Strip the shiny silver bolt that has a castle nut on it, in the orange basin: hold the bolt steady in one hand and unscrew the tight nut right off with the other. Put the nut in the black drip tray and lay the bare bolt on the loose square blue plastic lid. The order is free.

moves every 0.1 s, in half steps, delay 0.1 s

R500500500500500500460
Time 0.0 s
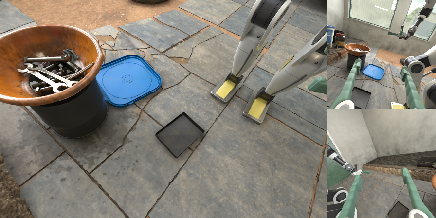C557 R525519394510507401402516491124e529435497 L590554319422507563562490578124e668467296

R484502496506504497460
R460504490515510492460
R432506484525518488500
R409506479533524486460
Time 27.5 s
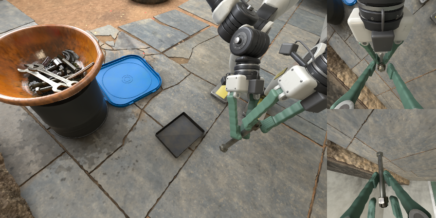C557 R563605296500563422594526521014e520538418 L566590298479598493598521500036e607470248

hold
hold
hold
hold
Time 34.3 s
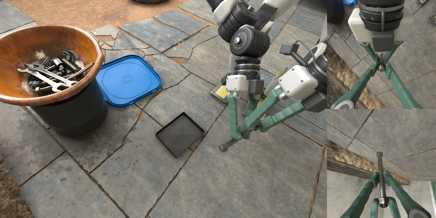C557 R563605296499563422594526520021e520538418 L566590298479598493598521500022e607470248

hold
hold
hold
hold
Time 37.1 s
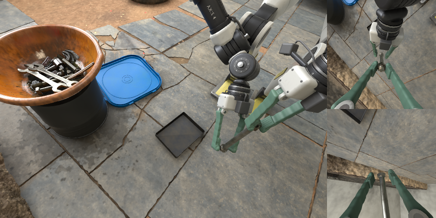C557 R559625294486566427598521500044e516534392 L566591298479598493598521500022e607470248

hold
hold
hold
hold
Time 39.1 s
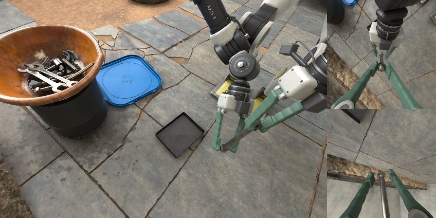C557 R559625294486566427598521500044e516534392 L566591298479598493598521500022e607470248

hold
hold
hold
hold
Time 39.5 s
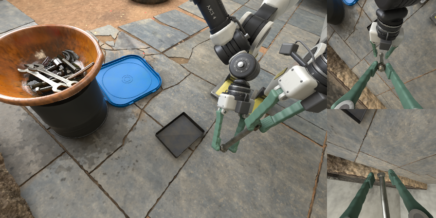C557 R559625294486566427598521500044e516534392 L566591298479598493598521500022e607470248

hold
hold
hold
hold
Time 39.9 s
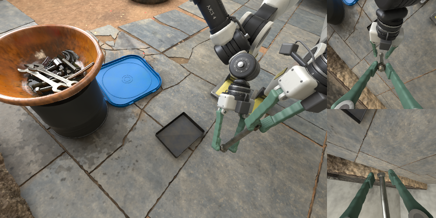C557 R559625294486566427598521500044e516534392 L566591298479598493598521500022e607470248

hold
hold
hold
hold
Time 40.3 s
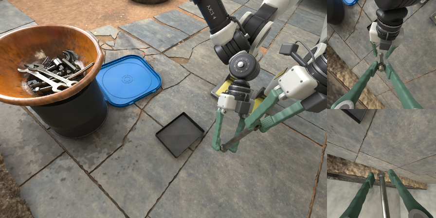C557 R559625294486566427598521500044e516534392 L566591298479598493598521500022e607470248

hold
hold
hold
hold
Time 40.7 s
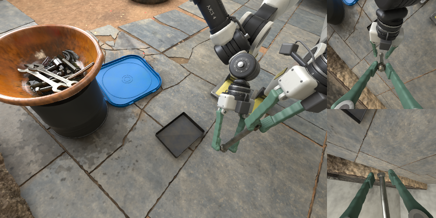C557 R559625294486566427598521500044e516534392 L566591298479598493598521500022e607470248

hold
hold
hold
hold
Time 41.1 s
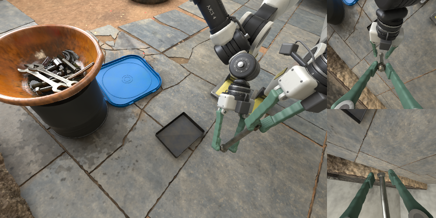C557 R559625294486566427598521500044e516534392 L566591298479598493598521500022e607470248

hold
hold
hold
hold
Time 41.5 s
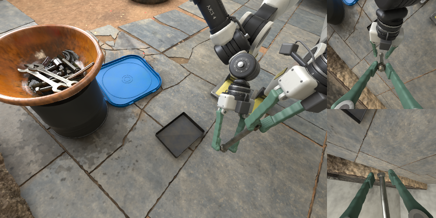C557 R559625294486566427598521500044e516534392 L566591298479598493598521500022e607470248

hold
hold
hold
hold
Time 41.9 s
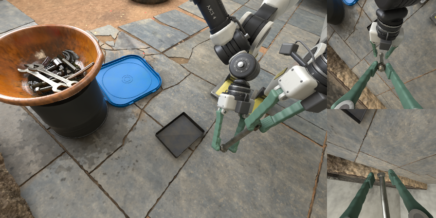C557 R559625294486566427598521500044e516534392 L566591298479598493598521500022e607470248

hold
hold
hold
hold
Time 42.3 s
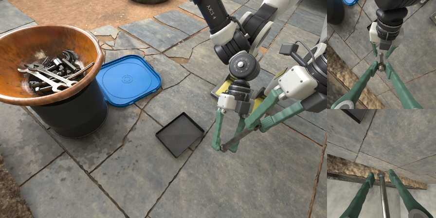C557 R559625294486566427598521500044e516534392 L566591298479598493598521500022e607470248

hold
hold
hold
hold
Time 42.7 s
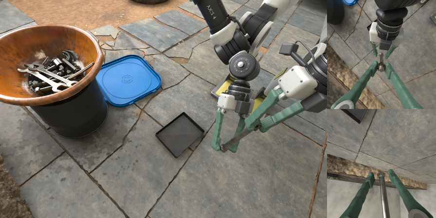C557 R559625294486566427598521500044e516534392 L566591298479598493598521500022e607470248

hold
hold
hold
hold
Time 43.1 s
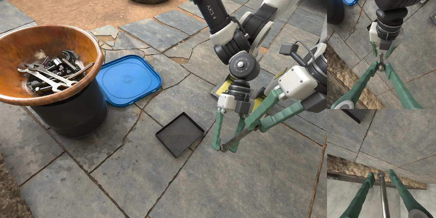C557 R559625294486566427598521500044e516534392 L566591298479598493598521500022e607470248

hold
hold
hold
hold
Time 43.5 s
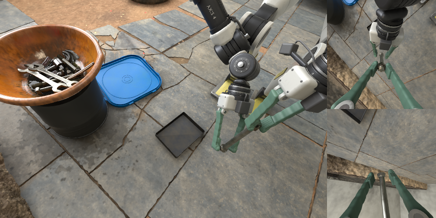C557 R559625294486566427598521500044e516534392 L566591298479598493598521500022e607470248

hold
hold
hold
hold
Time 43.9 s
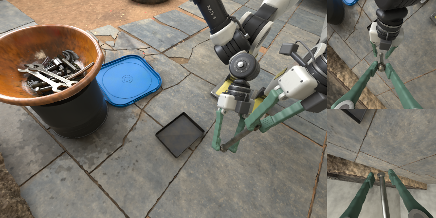C557 R559625294486566427598521500044e516534392 L566591298479598493598521500022e607470248

hold
hold
hold
hold
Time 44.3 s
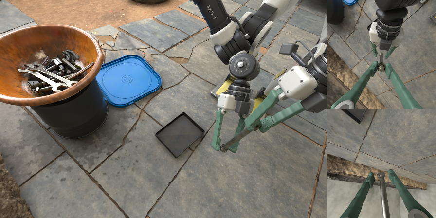C557 R559625294486566427598521500044e516534392 L566591298479598493598521500022e607470248

hold
R500500500500500500460
R500502500500500500460
R500502500500500500460
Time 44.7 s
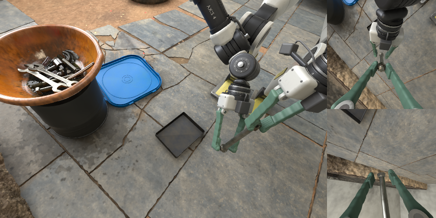C557 R559625294486566427598521500044e516535392 L566591298479598493598521500022e607470248

hold
R500500500500500500467
hold
hold
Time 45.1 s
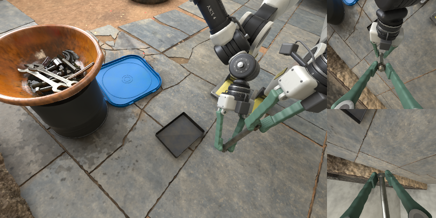C557 R559625294486566427598521500023e516535392 L566591298479598493598521500022e607470248

hold
hold
hold
hold
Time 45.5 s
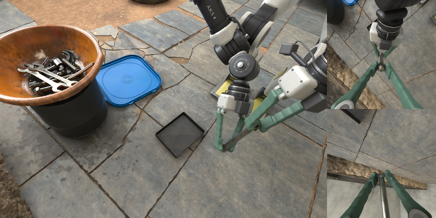C557 R559625294486566427598521500023e516535392 L566591298479598493598521500022e607470248

hold
L500498500504486502500
L500498500505474503500
L500498500507468504500
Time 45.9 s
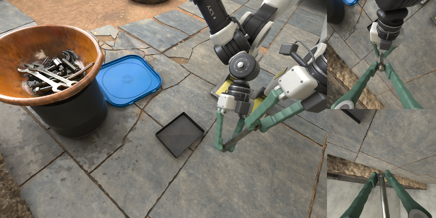C557 R559625295487567427598521501023e516534392 L566590298479598493598521506022e608471247

L500498500508466502500
L502500501506476501500
hold
L502500501
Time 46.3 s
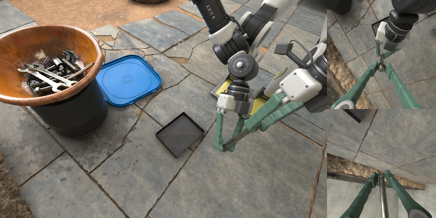C557 R559625295487566426598522502023e516534392 L566590298479598494595522522024e609472247

hold
hold
hold
hold
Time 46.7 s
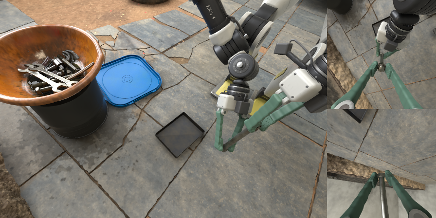C557 R559625295487566426598522502023e516534392 L566590298479598493595522522024e609472247

hold
hold
hold
hold
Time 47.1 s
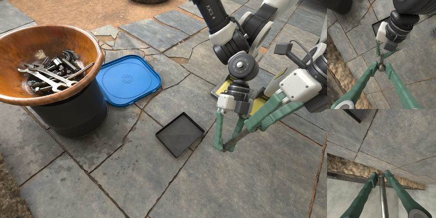C557 R559625295487566426598522502023e516534392 L566590298479598493595522522024e609472247

hold
hold
hold
hold
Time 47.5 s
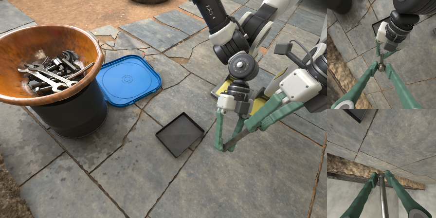C557 R559625295487566426598522502023e516534392 L566590298479598493595522522024e609472247

hold
hold
hold
hold
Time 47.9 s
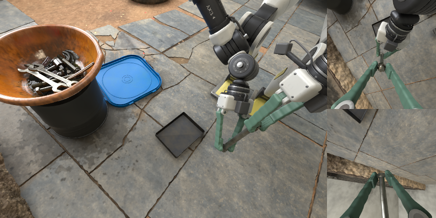C557 R559625295487566426598522502023e516534392 L566590298479598493595522522024e609472247

hold
hold
hold
hold
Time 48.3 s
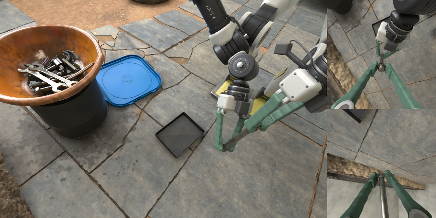C557 R559625295487566426598522502023e516534392 L566590298479598493595522522024e609472247

hold
hold
hold
hold
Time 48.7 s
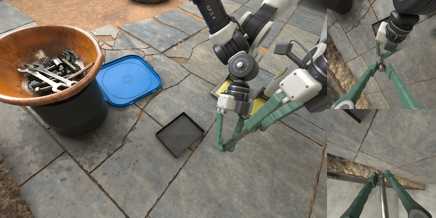C557 R559625295487566426598522502023e516534392 L566590298479598493595522522024e609472247

hold
hold
hold
hold
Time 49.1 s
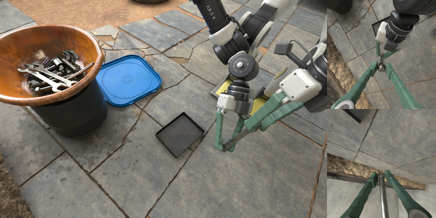C557 R559625295487566426598522502023e516534392 L566590298479598493595522522024e609472247

hold
hold
hold
hold
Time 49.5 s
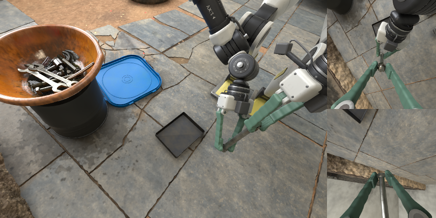C557 R559625295487566427598522502023e516534392 L566590298479598493595522522024e609472247

hold
hold
hold
hold
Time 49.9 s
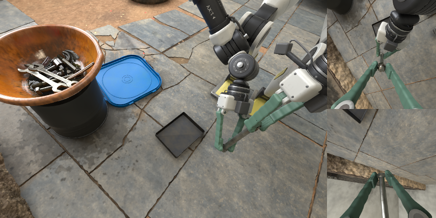C557 R559625295487566427598522502023e516534392 L566590298479598493595522522024e609472247

hold
hold
hold
hold
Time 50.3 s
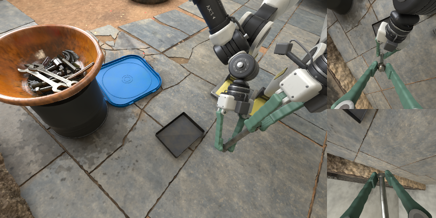C557 R559625295487567427598522502023e516534392 L566590298479598493595522522024e609472247

hold
hold
L502498501510452503500e508512498
L502498501520410506500
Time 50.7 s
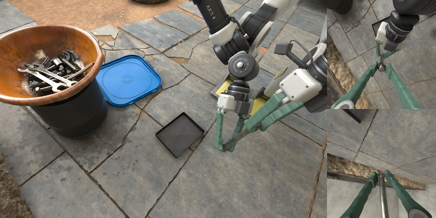C557 R559625294487566427598522502023e516534392 L566590298479598493594522525024e610473247

L501500498523394508500
L501500498523392508500
L500500500521392507500
L500500500521394507500e521534502
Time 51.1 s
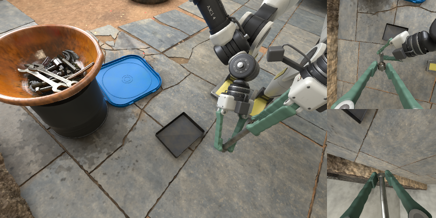C557 R558625294485566427598521500023e516535392 L566590298479598494549516586023e616482246

L500500500523394508500
L500500500523394508500
L499500502523394508500
L499498502521394507500e520532506
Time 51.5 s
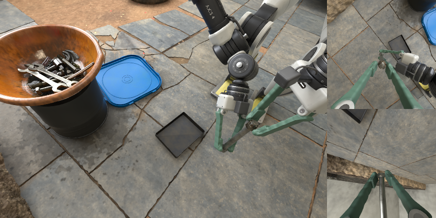C557 R558625294486567427598521500023e516534392 L566590298479598494476501597024e622489246

L496498498520394509500
L499500497519402508500
L500500500513440505500
L499500502
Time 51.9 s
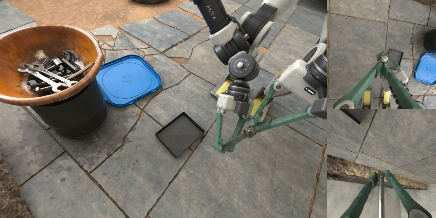C557 R559625294486567427598521500023e516535392 L566590298479598493419486557000e626495248

L500500500500498500500
hold
hold
R500500500 L500500500500500500500
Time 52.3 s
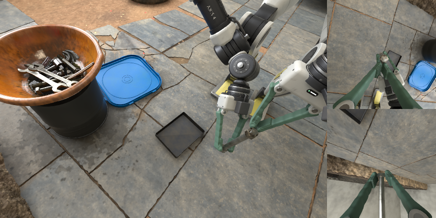C557 R559625294486567427598521500023e516535392 L566590298479598493417486554000e626495248

hold
hold
hold
hold
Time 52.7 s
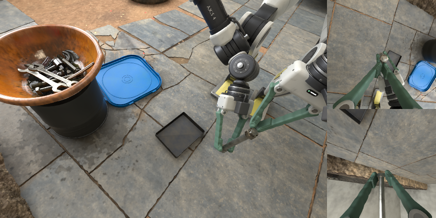C557 R559625294486567427598521500023e516535392 L566590298479598493417486554000e626495248

hold
hold
hold
hold
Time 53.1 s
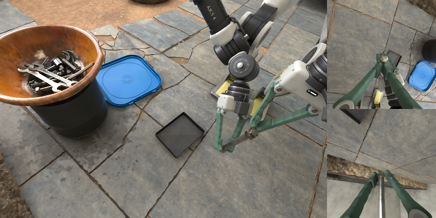C557 R559625294486567427598521500023e516535392 L566590298479598493417486554000e626495248

hold
hold
hold
hold
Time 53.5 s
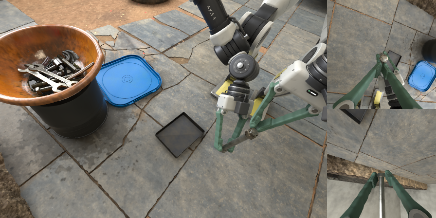C557 R558625294486567427598521500023e516535392 L566590298479598493417486554000e626495248

hold
hold
hold
hold
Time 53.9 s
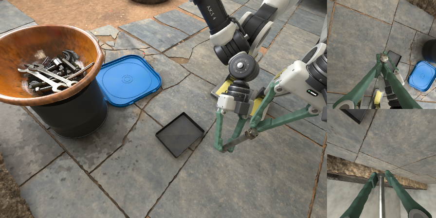C557 R558625294486567427598521500023e516535392 L566590298479598493417486554000e626495248

hold
hold
hold
hold
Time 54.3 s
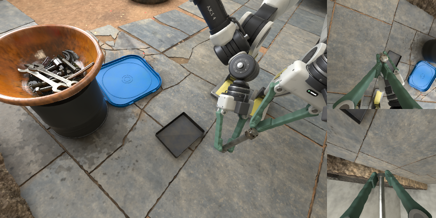C557 R558625294486567427598521500023e516535392 L566590298479598493417486554000e626495248

hold
hold
hold
hold
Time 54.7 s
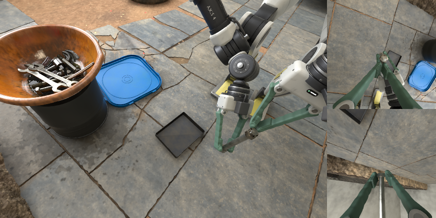C557 R558625294486567427598521500023e516535392 L566590298479598493417486554000e626495248

hold
hold
hold
hold
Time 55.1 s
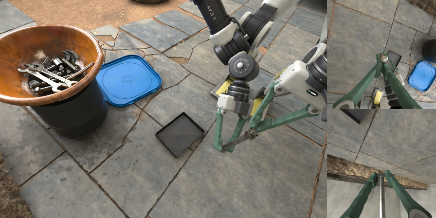C557 R558625294486567427598521500023e516535392 L566590298479598493417486554000e626495248

hold
hold
hold
hold
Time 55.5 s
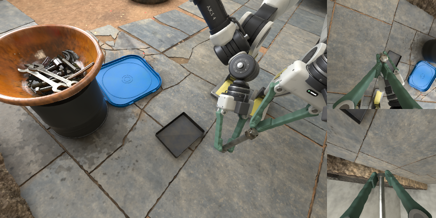C557 R558625294486567427598521500023e516535392 L566590298479598493417486554000e626495248

hold
hold
hold
hold
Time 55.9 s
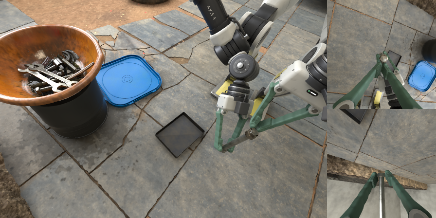C557 R558625294486567427598521500023e516535392 L566590298479598493417486554000e626495248

hold
hold
hold
hold
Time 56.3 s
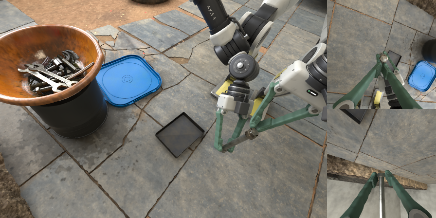C557 R558625294486567427598521500023e516535392 L566590298479598493417486554000e626495248

hold
hold
hold
hold
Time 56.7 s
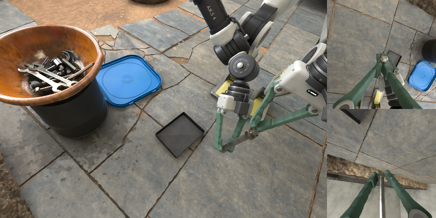C557 R558625294486567427598521500023e516535392 L566590298479598493417486554000e626495248

hold
hold
hold
hold
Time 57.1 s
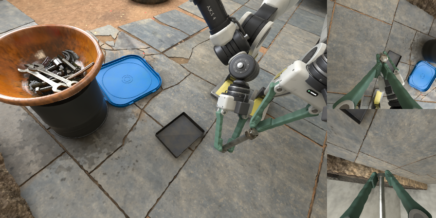C557 R558625294486567427598521500023e516535392 L566590298479598493417486554000e626495248

hold
hold
hold
hold
